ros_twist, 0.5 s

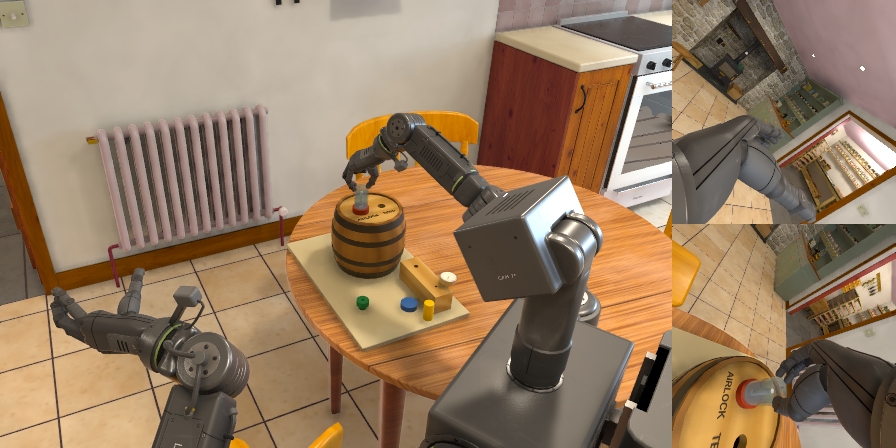R 650 -503 249, 14 -23 -96, 86 52 1, 21, tips 7 24 103, 19 57 105, 4 58 104, -8 33 50, -18 33 45. L 535 268 475, 88 -47 11, -47 -88 4, 81, tips 13 10 103, 18 -89 104, 3 -89 105, -11 -90 102, -24 -88 86. Base. Camera -69 580 949, 50 -68 -53, -80 -59 0

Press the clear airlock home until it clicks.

right_twist: {linear: {x: -0.002, y: 0.000, z: -0.010}, angular: {x: 0.00, y: 0.00, z: 0.00}}
right_gripper: {position: 0.005}
right_thumb: {thumb_x: 0.003, thumb_y: 0.026, thumb_z: -0.012}
right_index: {index_x: -0.001, index_y: -0.014, index_z: -0.006}
right_middle: {middle_x: -0.001, middle_y: -0.011, middle_z: -0.006}
right_ring: {ring_x: 0.000, ring_y: 0.002, ring_z: -0.003}
right_little: {little_x: -0.001, little_y: 0.004, little_z: -0.004}
left_twist: {linear: {x: 0.000, y: 0.001, z: 0.000}, angular: {x: 0.00, y: 0.00, z: 0.00}}
left_gripper: {position: 0.081}
left_thumb: {thumb_x: 0.000, thumb_y: 0.000, thumb_z: 0.000}
left_index: {index_x: 0.000, index_y: 0.000, index_z: 0.000}
left_middle: {middle_x: 0.000, middle_y: 0.000, middle_z: 0.000}
left_ring: {ring_x: 0.000, ring_y: 0.000, ring_z: 0.000}
left_little: {little_x: 0.000, little_y: 0.000, little_z: 0.000}
cmd_vel: {linear: {x: 0.000, y: 0.000}, angular: {z: 0.000}}
